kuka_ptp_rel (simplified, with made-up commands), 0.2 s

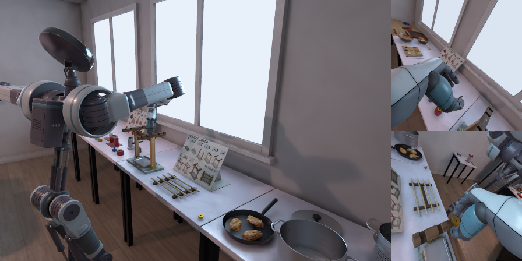R joints 113 13 -111 78 -53 104 35, 630 9 1108, 0 2 -100, -91 -42 -1, 34, tips 21 31 154, 34 85 155, 9 86 155. L joints 72 97 -65 129 40 -36 126, 616 432 1230, 58 -58 -58, -70 -71 0, 47, tips 21 -24 153, 30 -91 155, 6 -91 154. Torso joints 547. Base. Camera -675 -1155 1577, 83 50 -26, 53 -85 3

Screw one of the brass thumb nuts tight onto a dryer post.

R: PTP_REL {A1 1.43, A2 -1.67, A3 -0.81, A4 4.79, A5 -10.42, A6 2.82, A7 -17.66}
R: GRIP(34.1)
L: PTP_REL {A1 -0.06, A2 -0.02, A3 -0.08, A4 -0.07, A5 -0.05, A6 0.07, A7 0.01}
L: GRIP(46.3)
